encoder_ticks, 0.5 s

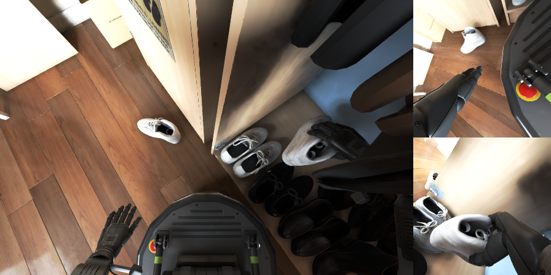R joints -3 31 26 113 76 -53 -63, 431 -379 293, 26 2 -96, 76 61 22, 77, tips 17 4 125, 21 95 126, 4 96 125, -13 93 122, -28 94 107. L joints -40 12 3 122 -3 -35 10, 113 285 170, -33 12 -93, -94 1 34, 30, tips 55 -104 75, 27 -144 97, 5 -154 102, -18 -145 97, -40 -123 85. Torso joints 8. Base. Head 0 46. Camera 310 -1 872, 24 0 -97, 0 -100 0
2010,2398,2348,3329,2914,1449,1335,77,17,4,125,21,95,126,4,96,125,-13,93,122,-28,94,107,1593,2187,2082,3432,2011,1651,2163,30,55,-104,75,27,-144,97,5,-154,102,-18,-145,97,-40,-123,85,8,0,0,2048,2047,2572

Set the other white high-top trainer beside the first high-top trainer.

1922,2391,2414,3409,2985,1421,1302,63,18,45,118,20,76,128,4,82,124,-13,94,122,-28,95,107,1593,2187,2082,3432,2011,1651,2163,30,56,-104,75,27,-144,97,4,-153,102,-18,-146,97,-39,-123,85,8,0,0,2048,2047,2572
